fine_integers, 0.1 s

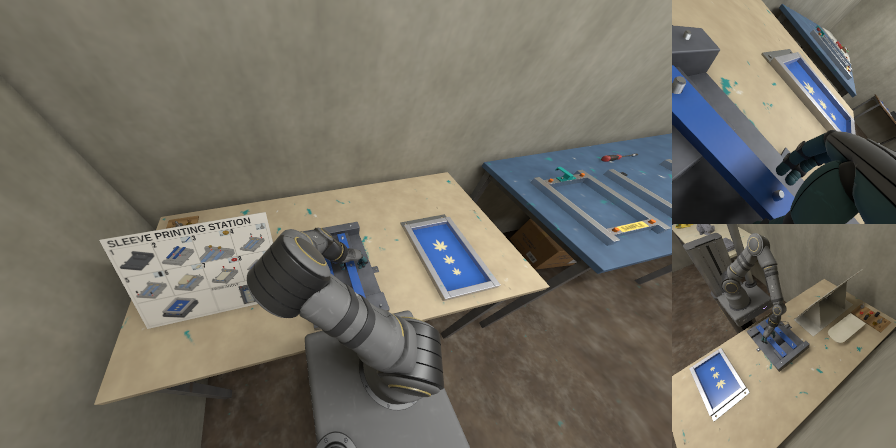R 380 4 43, -3 0 -100, 0 -100 0, 46, tips 12 10 105, 18 68 105, 3 69 105. Base. Camera 14 142 735, 62 -14 -77, -22 -98 0
38005,359,4317,-31396,-2,395,4582,1207,999,10461,1763,6826,10545,322,6854,10540,0,0,0

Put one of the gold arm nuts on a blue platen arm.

38138,207,6988,-31405,-550,393,4653,1220,922,10461,1759,6884,10544,327,6862,10535,-13,11,0
